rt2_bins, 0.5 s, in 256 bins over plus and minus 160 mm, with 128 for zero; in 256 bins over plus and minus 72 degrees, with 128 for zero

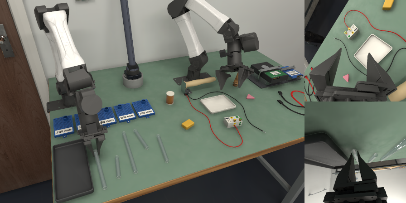R 391 -248 14, 54 1 -84, -3 100 -1, 13. L 307 321 103, 62 -23 -75, -75 -46 -48, 75. Camera 934 -261 618, -74 29 -60, 35 94 2

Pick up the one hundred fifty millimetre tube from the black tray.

0 123 129 143 129 130 129 246 118 103 133 130 122 112 15
